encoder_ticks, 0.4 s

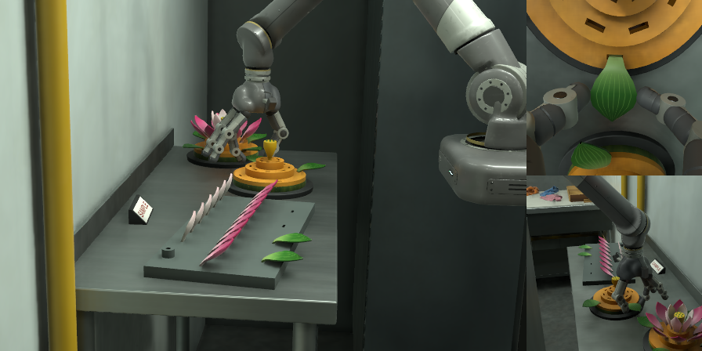R joints 28 35 -3 96 -13 57 -68, 560 -295 57, 1 -1 -100, 94 35 1, 44, tips 0 -35 176, 30 110 167, 0 32 178, -30 111 168. Torso joints 728. Base. Camera 497 1747 527, 2 -97 -25, -100 -3 2
2370,2441,2013,3141,1905,2692,1275,44,0,-35,176,30,110,167,0,32,178,-30,111,168,728,0,0,2048

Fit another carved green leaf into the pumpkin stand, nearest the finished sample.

2372,2437,2013,3135,1901,2703,1270,55,0,-41,176,30,111,167,0,38,178,-30,111,168,729,0,0,2048
